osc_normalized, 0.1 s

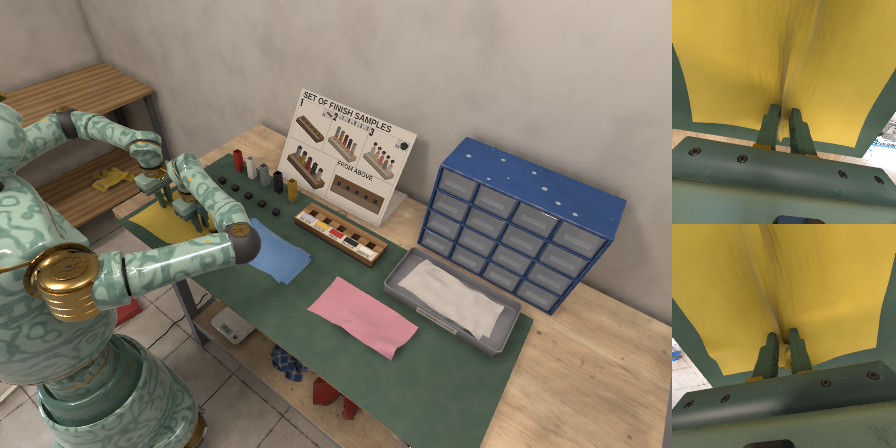R 445 -89 21, 0 0 -100, 100 -1 0, 15. L 442 76 21, 0 -1 -100, -100 1 0, 15. Base. Camera 17 -861 884, 57 39 -72, 60 -80 5

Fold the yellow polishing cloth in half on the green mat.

[0.005, 0.000, 0.003, 0.000, 0.000, 0.000, 0.78, 0.004, 0.000, 0.000, 0.000, 0.000, 0.000, 0.78, 0.000, 0.000, 0.000]
